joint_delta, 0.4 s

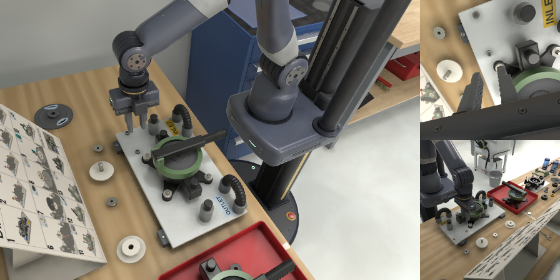R joints 4 34 88 1 58 -93, 507 -28 113, 0 1 -100, -100 2 0, 24. Torso joints 543. Base. Camera 709 546 740, -42 -53 -74, -86 50 13

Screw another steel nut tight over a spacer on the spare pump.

R499572523495406488500
